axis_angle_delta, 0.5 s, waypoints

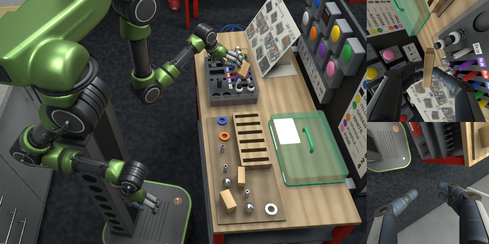R 170 -225 957, 35 -2 -94, 94 -4 35, 40, tips 0 -29 145, 12 28 146, -12 28 146. L 408 493 1054, 82 3 -58, -54 38 -75, 13, tips 0 16 145, 12 -14 146, -12 -14 146. Base. Camera 468 -673 2077, -18 60 -78, 98 21 -6

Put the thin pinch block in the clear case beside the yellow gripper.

right position: 0.0 0.0 0.0; gripper: 4.0; thumb: 0.0 0.0 0.0; index: 0.0 0.0 0.0; middle: 0.0 0.0 0.0
left position: -5.4 12.7 -0.8; rotation: 0.46 0.60 -0.65 42.4; gripper: 0.0; thumb: 0.0 -1.2 -0.5; index: 0.0 0.9 -0.3; middle: 0.0 0.9 -0.3
